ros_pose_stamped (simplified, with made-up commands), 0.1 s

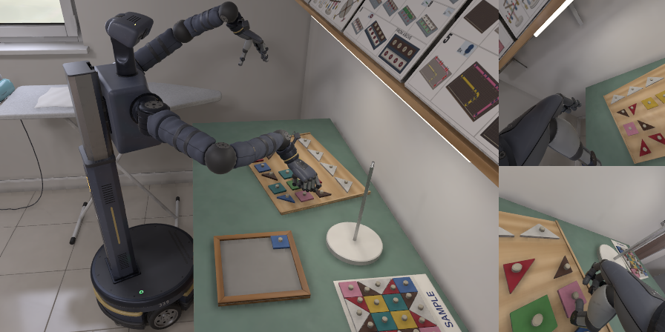R 520 -531 860, 2 -4 -100, 47 -88 5, 16, tips 17 25 107, 17 69 108, 6 43 74, -10 40 66, -21 39 59. L 538 -91 1218, 0 0 -100, -100 0 0, 96, tips 15 12 123, 21 -106 124, 4 -106 125, -13 -107 122, -28 -104 102. Base. Camera -251 -1422 1740, 42 72 -56, 87 -49 2
right_pose: {position: {x: 0.5196, y: -0.5312, z: 0.8596}, orientation: {x: 0.970, y: 0.242, z: 0.004, w: 0.023}}
right_gripper: {position: 0.0163}
right_thumb: {thumb_x: 0.0173, thumb_y: 0.0248, thumb_z: 0.1067}
right_index: {index_x: 0.0170, index_y: 0.0690, index_z: 0.1079}
right_middle: {middle_x: 0.0064, middle_y: 0.0431, middle_z: 0.0737}
right_ring: {ring_x: -0.0097, ring_y: 0.0399, ring_z: 0.0659}
right_little: {little_x: -0.0215, little_y: 0.0388, little_z: 0.0591}
left_pose: {position: {x: 0.5383, y: -0.0909, z: 1.2178}, orientation: {x: -0.707, y: 0.707, z: 0.000, w: 0.000}}
left_gripper: {position: 0.0960}
left_thumb: {thumb_x: 0.0151, thumb_y: 0.0120, thumb_z: 0.1231}
left_index: {index_x: 0.0211, index_y: -0.1057, index_z: 0.1242}
left_middle: {middle_x: 0.0040, middle_y: -0.1062, middle_z: 0.1253}
left_ring: {ring_x: -0.0125, ring_y: -0.1069, ring_z: 0.1216}
left_little: {little_x: -0.0281, little_y: -0.1044, little_z: 0.1022}
base: {forward: 0.0000, left: 0.0000, turn_left: 0.000}

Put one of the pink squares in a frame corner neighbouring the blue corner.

right_pose: {position: {x: 0.5185, y: -0.5308, z: 0.8533}, orientation: {x: 0.970, y: 0.243, z: 0.004, w: 0.023}}
right_gripper: {position: 0.0123}
right_thumb: {thumb_x: 0.0173, thumb_y: 0.0288, thumb_z: 0.1067}
right_index: {index_x: 0.0170, index_y: 0.0650, index_z: 0.1079}
right_middle: {middle_x: 0.0064, middle_y: 0.0432, middle_z: 0.0735}
right_ring: {ring_x: -0.0098, ring_y: 0.0399, ring_z: 0.0661}
right_little: {little_x: -0.0210, little_y: 0.0388, little_z: 0.0588}
left_pose: {position: {x: 0.5384, y: -0.0907, z: 1.2178}, orientation: {x: -0.708, y: 0.707, z: 0.000, w: 0.000}}
